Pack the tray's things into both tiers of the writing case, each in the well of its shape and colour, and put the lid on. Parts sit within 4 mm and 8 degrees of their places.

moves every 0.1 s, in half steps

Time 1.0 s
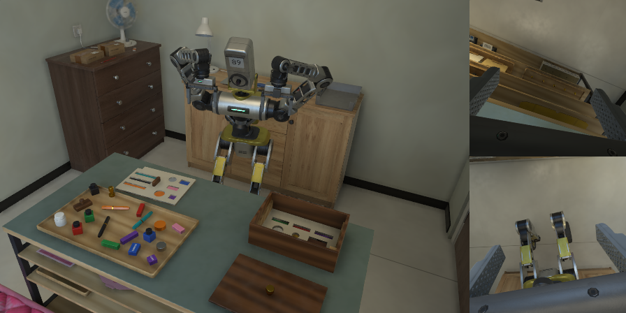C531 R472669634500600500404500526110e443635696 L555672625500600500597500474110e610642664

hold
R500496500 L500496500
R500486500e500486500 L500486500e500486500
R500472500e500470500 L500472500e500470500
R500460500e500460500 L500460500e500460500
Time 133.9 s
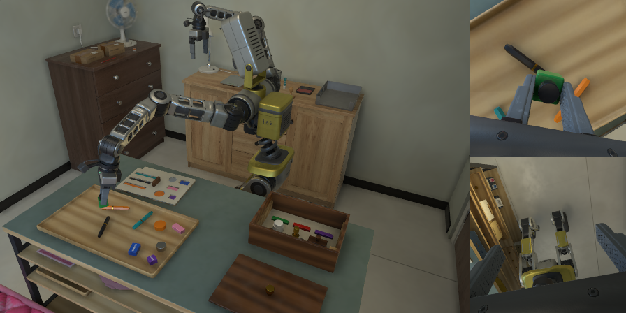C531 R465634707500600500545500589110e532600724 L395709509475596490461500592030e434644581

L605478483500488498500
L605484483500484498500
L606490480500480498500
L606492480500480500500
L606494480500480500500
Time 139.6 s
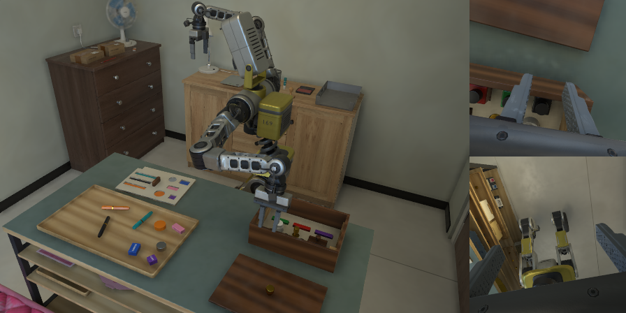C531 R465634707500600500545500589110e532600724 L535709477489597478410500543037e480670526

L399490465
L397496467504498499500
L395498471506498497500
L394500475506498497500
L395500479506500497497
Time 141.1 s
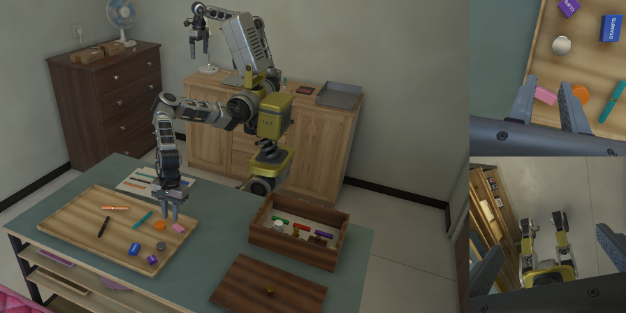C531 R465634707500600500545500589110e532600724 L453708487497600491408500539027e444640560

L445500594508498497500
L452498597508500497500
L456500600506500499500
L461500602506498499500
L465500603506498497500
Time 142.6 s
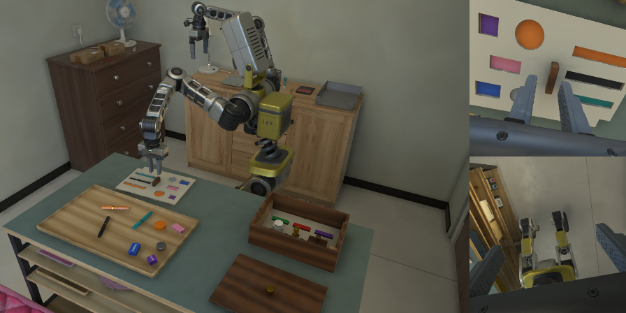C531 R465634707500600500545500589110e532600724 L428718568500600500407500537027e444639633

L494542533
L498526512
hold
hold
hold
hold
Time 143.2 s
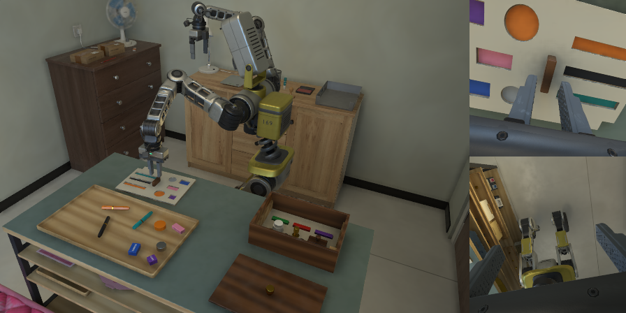C531 R465634707500600500545500589110e532600724 L427722571500600500407500537027e445642636

L500514500
L500528500
L500538500
L500538500
L500530500
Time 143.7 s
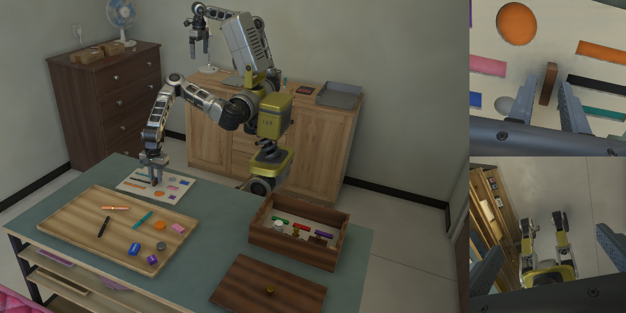C531 R465634707500600500545500589110e532600724 L427730571500600500407500536027e443646635

L500520500
hold
L500502500
L500500500500500500473
hold
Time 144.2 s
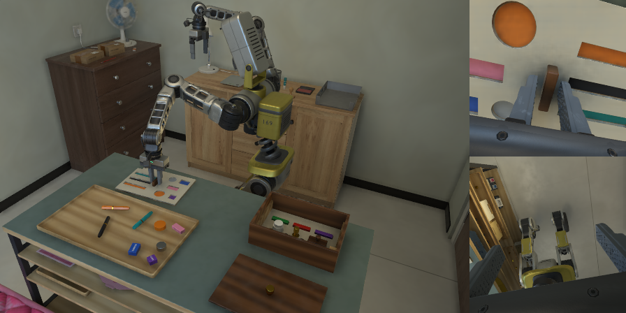C531 R465634707500600500545500589110e532600724 L427732571500600500407500537012e442648635

hold
hold
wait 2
L500486500
L500470500
L501450496
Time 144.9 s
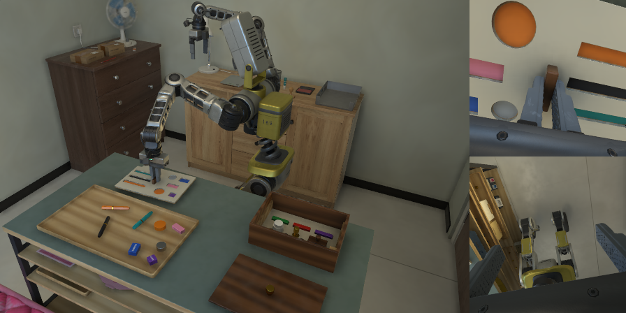C531 R465634707500600500545500589110e532600724 L427728571500600500407500537011e443646635

L502434488
L509424463
L516424435500498500500
L523438414500492500500
L526454402500486500500e473470415
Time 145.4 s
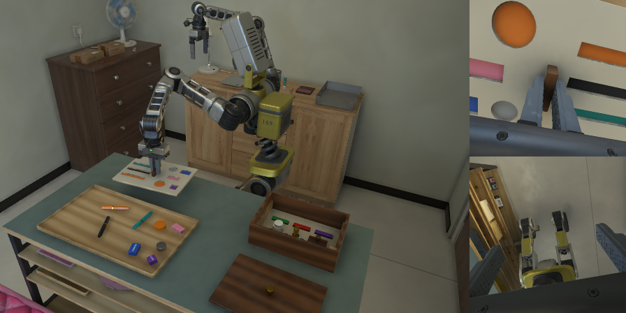C531 R465634707500600500545500589110e532600724 L432710555500600500406500533011e442637627

L527468398500478500500e474478407
L529476397500470500500
L528482404500464500500
L525488414498464500500
L523492425498464498500
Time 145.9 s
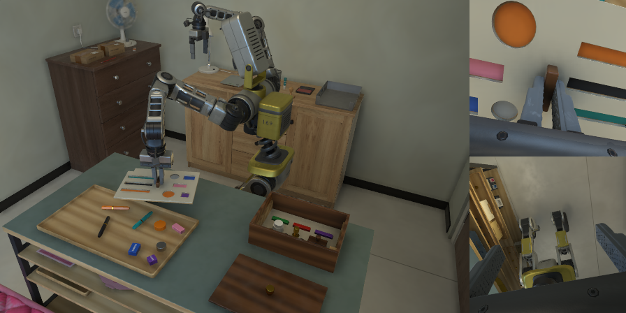C531 R465634707500600500545500589110e532600724 L439705530500600501400500504011e436634602

L521494431498462500500
L522494435500462500500
L524496434500462500500
L524498434500462500500
L526498436500462500500
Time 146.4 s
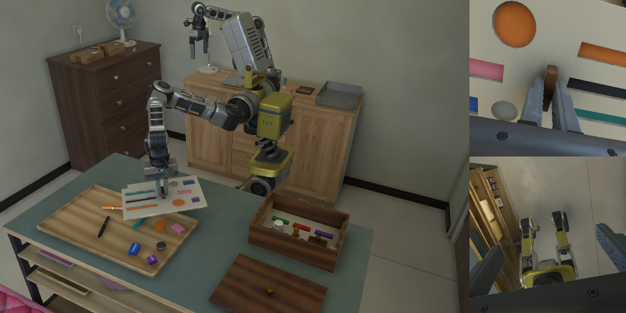C531 R465634707500600500545500589110e532600724 L445704512500600501405501468011e436637584

L526498436498464500500
L528498436498464500500
L530498438500462500500
L533500439500462500500
L533500439498462500500
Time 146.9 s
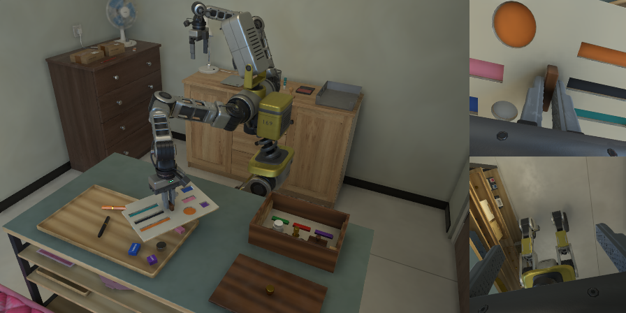C531 R465634707500600500545500589110e532600724 L453704497500600501420501440011e440641567

L535498441498464500500
L539498443500464500500
L541500444500462500500
L545500446498462500500
L548498449498464500500
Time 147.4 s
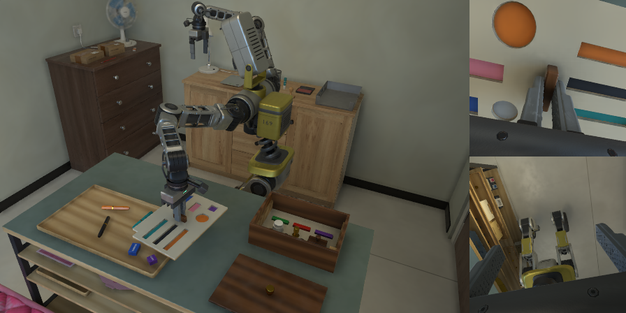C531 R465634707500600500545500589110e532600724 L465704480500600501449500414011e447646552

L550498453498464502500
L555500457500462500500
L558500462500462500500
L562498468498462500500
L565498475498462500500
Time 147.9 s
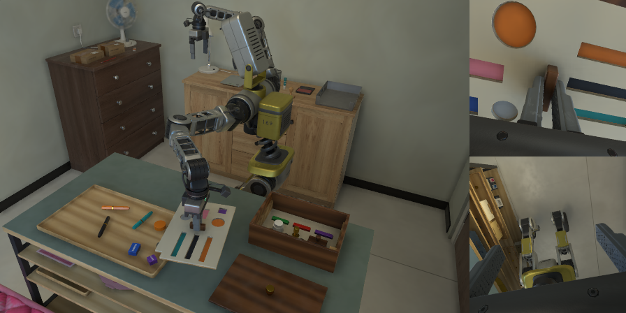C531 R465634707500600500545500589110e532600724 L481704470499600500482500402011e458651539

L566498479500464500500
L567498485500464500500
L569500491498462500500
L570500497498462500500
L571498503500462500500
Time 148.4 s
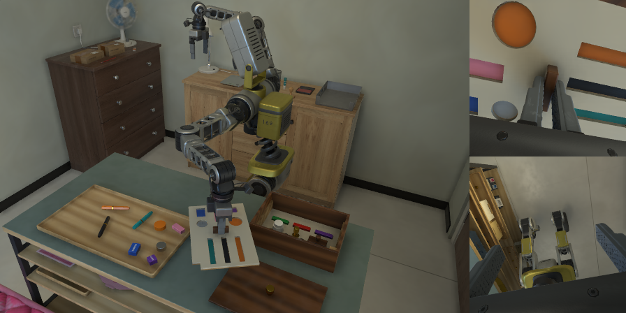C531 R465634707500600500545500589110e532600724 L499704467499600499517499402011e466658532

L569498507500462500500
L570498511500464500500
L569498515500464500500
L569500515500462498500
L567500518498462498500
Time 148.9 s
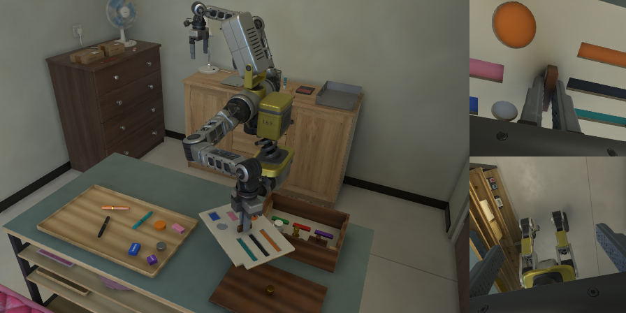C531 R465634707500600500545500589110e532600724 L518704471500600498551499414011e474664528

L567500522498462500500
L566498526500462500500
L568498526500464500500
L572500529500464500500
L579500534498462500500
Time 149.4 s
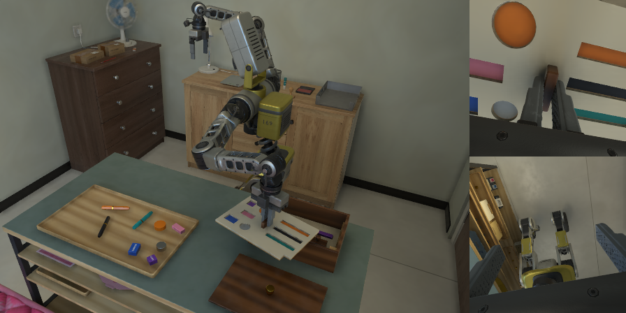C531 R465634707500600500545500589110e532600724 L534704477500600498575498434011e483669525

L588502543498464500500
L597502546500470500500
L599504548500476500500
L595504548500484500500e563502492
L576506541500492500500e544494496
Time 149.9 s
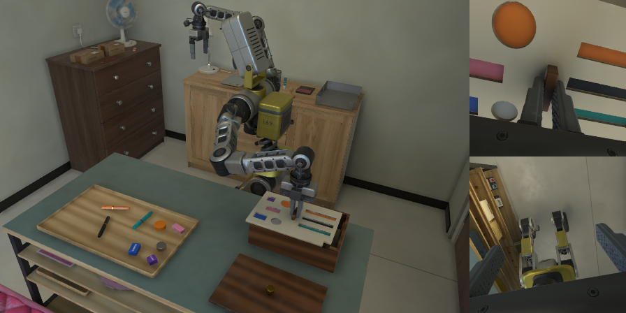C531 R465634707500600500545500589110e532600724 L562705491500600497590499456011e498674522

L552506528
L526506513
hold
L500498500
hold
L500500500
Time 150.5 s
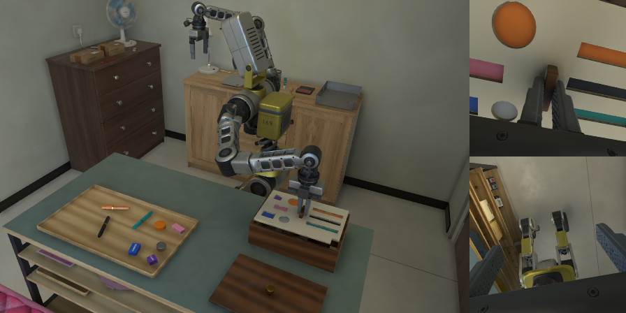C531 R465634707500600500545500589110e532600724 L566706494500600497590498456011e503674522

L500508500
L500514502
L498514502
L498508502500498500500
L497504506
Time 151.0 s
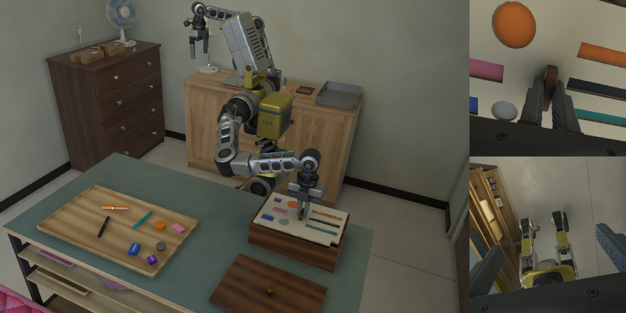C531 R465634707500600500545500589110e532600724 L566709494501600497590498457011e502674522

L497502510
L497502508
L499502504
L498506502504500501500
L500508500
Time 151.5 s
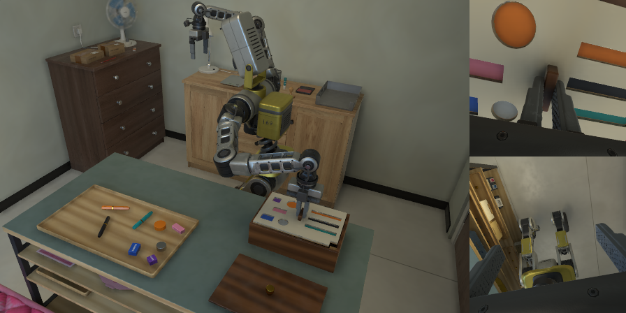C531 R465634707500600500545500589110e532600724 L566710495500600498590499456011e501675522

L500508500504500501500
L500504498
L500502498
hold
hold
hold
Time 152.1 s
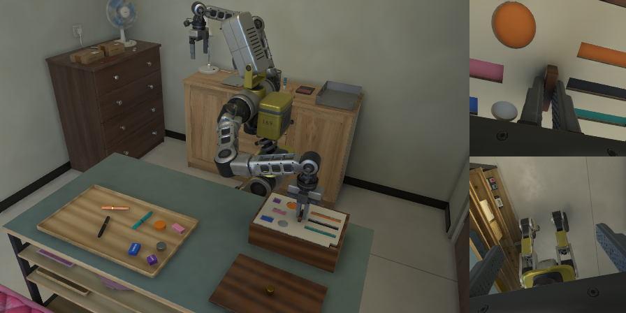C531 R465634707500600500545500589110e532600724 L566711495500600500590500457011e502675522

L500508500
L500518500
L500524500
L500522500
L500520500
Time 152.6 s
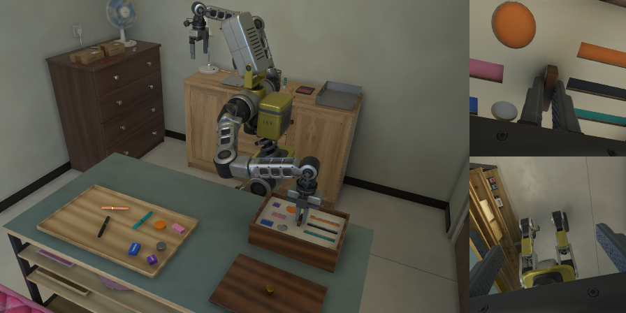C531 R465634707500600500545500589110e532600724 L566716495500600500590500456011e501676523

L500516500
hold
hold
L500500502
hold
L500502500500500500510
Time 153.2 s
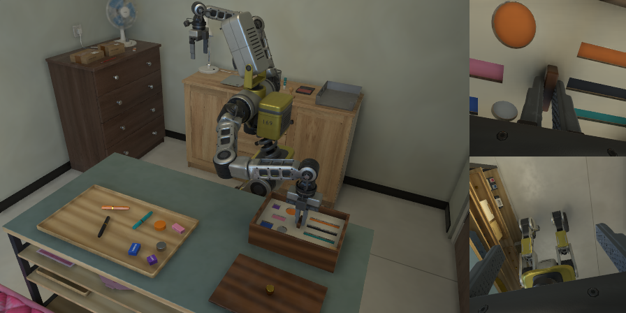C531 R465634707500600500545500589110e532600724 L566718495500600500590500456011e501677523

L500502500500500500508
hold
hold
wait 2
L500486500
L498472500
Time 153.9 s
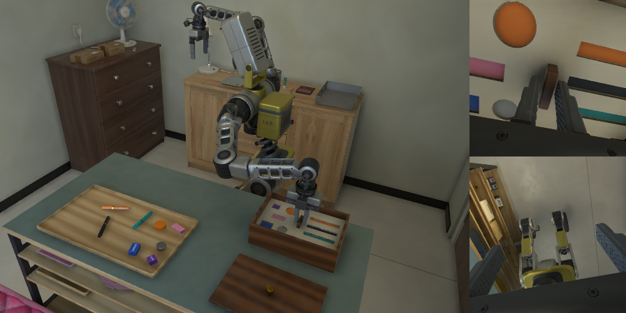C531 R465634707500600500545500589110e532600724 L566716495500600500590500456019e501676523

L492460501
L478454503
L444464505500504500500
L412482505500512500505
L394496508500520500500
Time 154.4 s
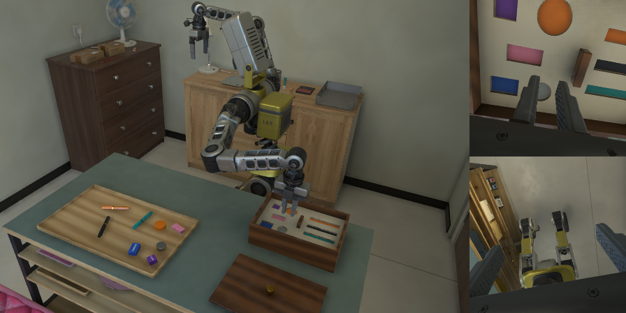C531 R465634707500600500545500589110e532600724 L555708495500600499588500453021e490671523

L394500510502528500510
L398500509502534500500
L402500509500536500506
L402500509500536500500
L400500509502536502506
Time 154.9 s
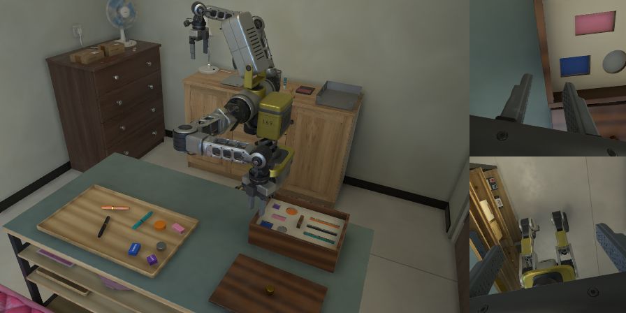C531 R465634707500600500545500589110e532600724 L525708498500600499568499426043e464658533

L400500507502536502500
L402500507500536500506
L402498509500536500500
L402500509500536500506
L402502509500536500500
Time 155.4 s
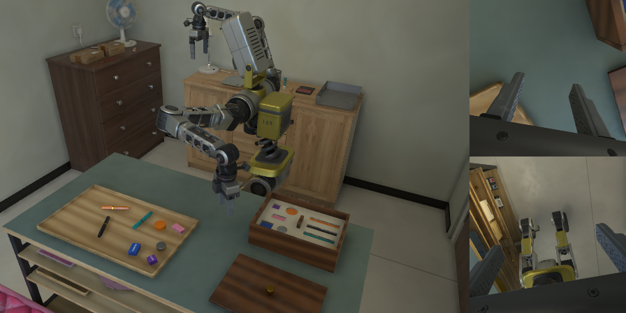C531 R465634707500600500545500589110e532600724 L498709500500600500539500408055e449647549

L402502509500534500500
L402502509500534500500
L402504507500536500500
L400506507502536500500
L398508507502534500500
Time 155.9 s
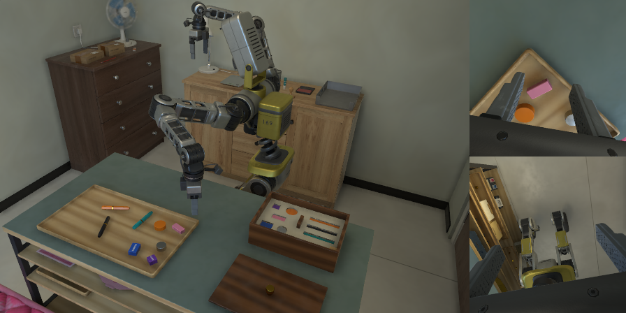C531 R465634707500600500545500589110e532600724 L474709501501600500510500401055e440643564

L396512507500526502500
L396516509500520502500
L400524509
L410532507500504500500
L436538504
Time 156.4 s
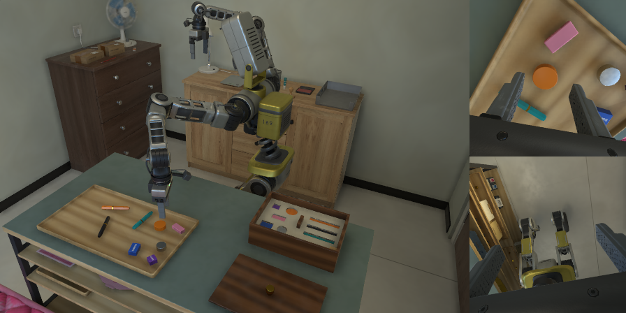C531 R465634707500600500545500589110e532600724 L445716503501600500494500400055e436646573

L462536503
L484522502
hold
L500500500
hold
L500502500
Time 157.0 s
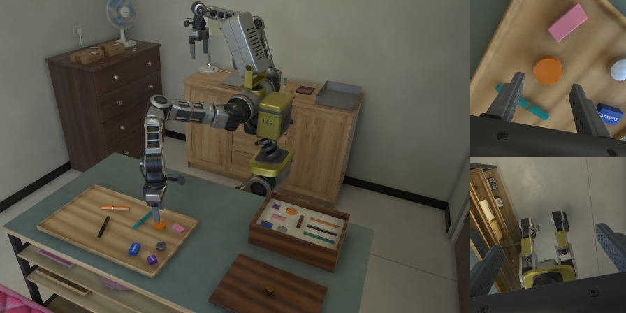C531 R465634707500600500545500589110e532600724 L442720504500600500494500400055e435648573

L500518500
L500534498
L502544498
L502544500
L500536500
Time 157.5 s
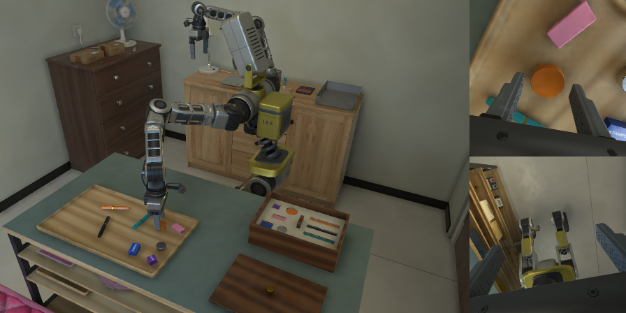C531 R465634707500600500545500589110e532600724 L442730504500600501494501400055e435651572

L500524500
L500512500
L500504500
hold
L500500500500500500476
hold
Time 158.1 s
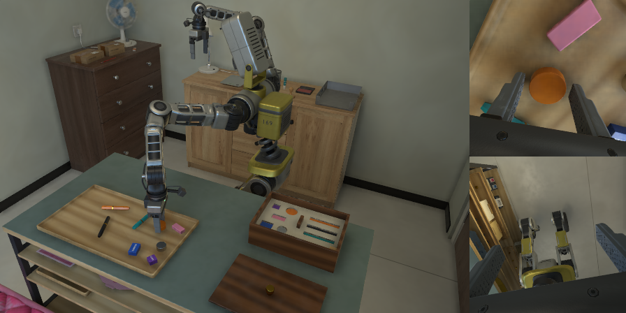C531 R465634707500600500545500589110e532600724 L442732504500600500494500400054e435653571

hold
hold
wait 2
L500486500
L502472500
L506454501
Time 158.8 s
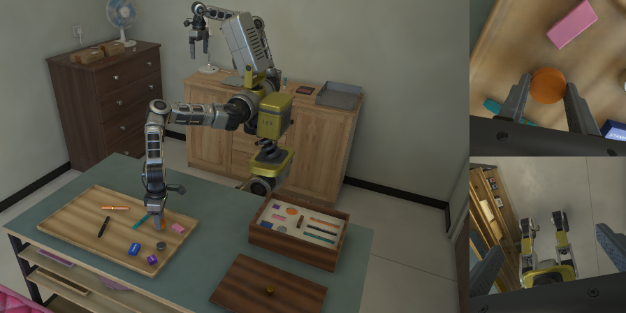C531 R465634707500600500545500589110e532600724 L442729503500600500494500400040e435651571

L516440502
L543432503
L571432505
L590444507
L599458505
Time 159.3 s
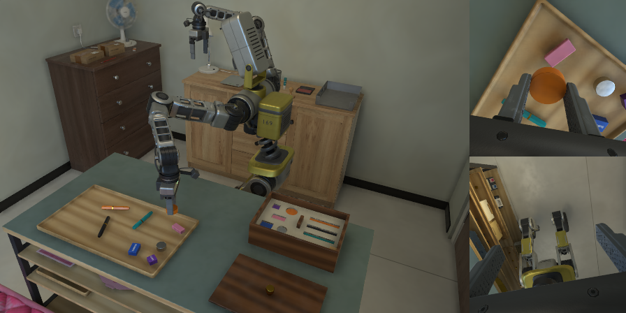C531 R465634707500600500545500589110e532600724 L456713505500600500494500400040e437644573

L605472505
L608480506
L608486508
L610490506
L610494506
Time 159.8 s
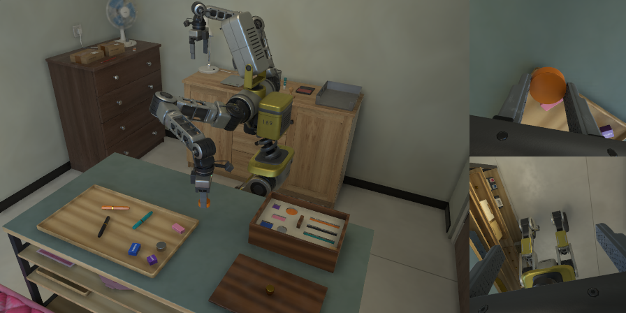C531 R465634707500600500545500589110e532600724 L485707507500600500494500400040e442641563

L610496506
L610498506
L610500506
L610502506
L610502506
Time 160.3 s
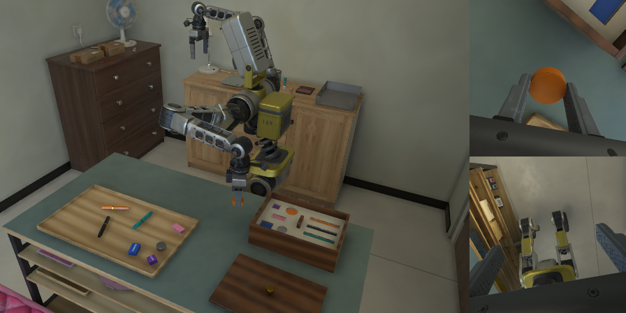C531 R465634707500600500545500589110e532600724 L512707508500600500494500400040e453645545

L610504506
L610506506498500500500
L610508506
L610510506
L606514507
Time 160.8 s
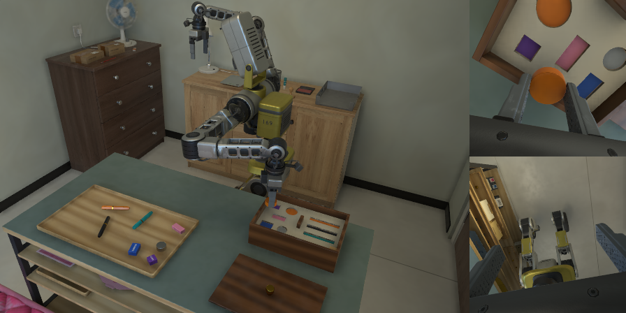C531 R465634707500600500545500589110e532600724 L544708511499600500494500400040e475665527

L600518507
L577524506
L549528504
L522520501
hold
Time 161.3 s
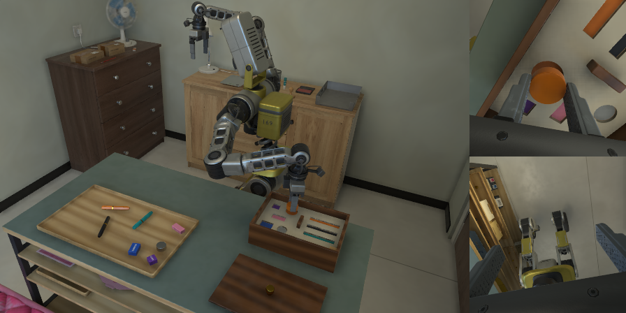C531 R465634707500600500545500589110e532600724 L561714512499600500494500400040e493678524

hold
hold
L500506502
L498512502
L498516500
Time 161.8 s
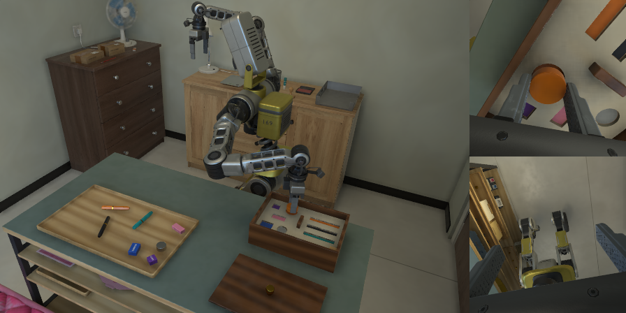C531 R465634707500600500545500589110e532600724 L561715512500600500494500400040e493678524

L500516500
L500514500
L500512500
L500508500
hold
hold
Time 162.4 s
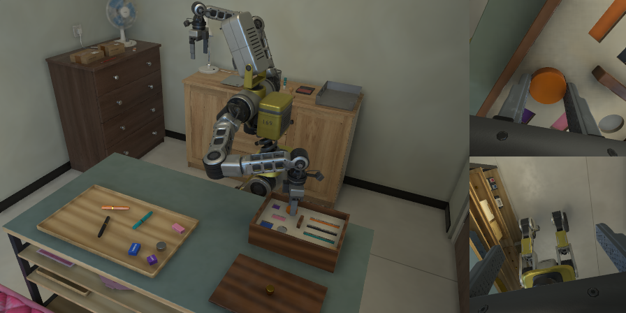C531 R465634707500600500545500589110e532600724 L561719512500600500494500400040e492678524

L500502500500500500510
hold
hold
hold
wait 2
L500488500
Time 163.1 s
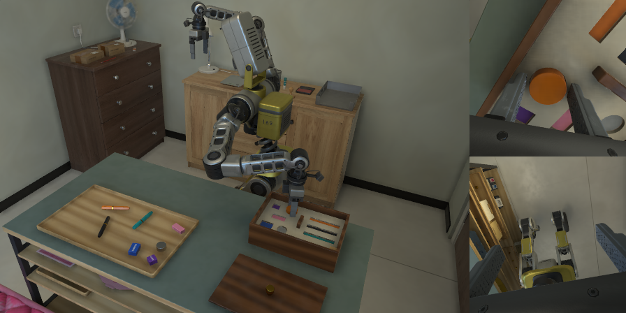C531 R465634707500600500545500589110e532600724 L561719512500600500494500400050e492678524

L498476498
L483466496
L460466489
L433472480
L412480475
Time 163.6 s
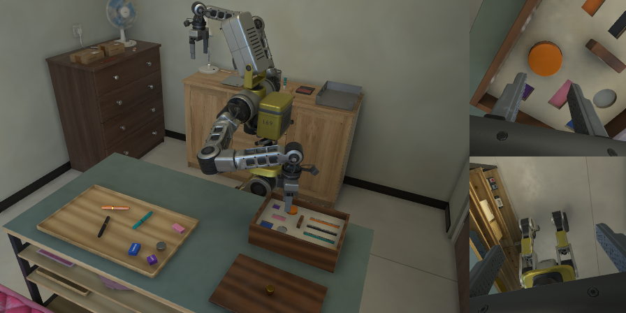C531 R465634707500600500545500589110e532600724 L556712510500600500494500400050e485673525

L402486472
L399490471
L399494471
L399494471
L399496471
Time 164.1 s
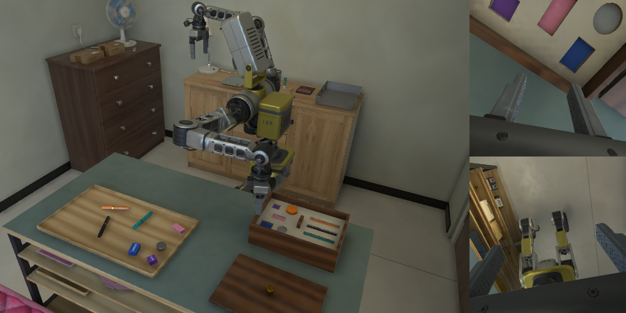C531 R465634707500600500545500589110e532600724 L527709502500600500495500400050e463652536

L399498469
L399498469
L399498471
L397500471
L397502471
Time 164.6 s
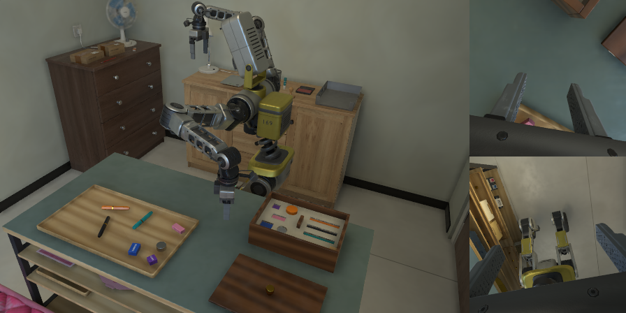C531 R465634707500600500545500589110e532600724 L499708493500600500494500400050e452643547

L399504471
L399504471
L399506471
L399508471
L401512470
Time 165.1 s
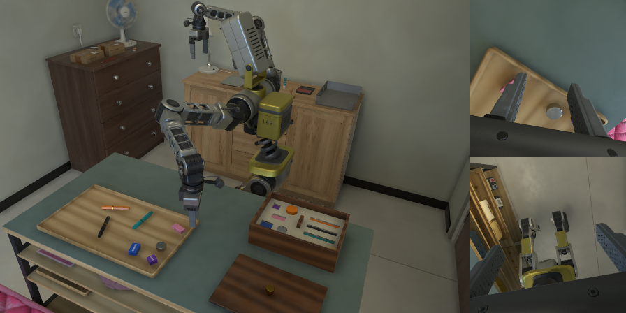C531 R465634707500600500545500589110e532600724 L472710485500600500494500400050e448643552

L401516470
L406526472
L416534474
L441538481
L466536490
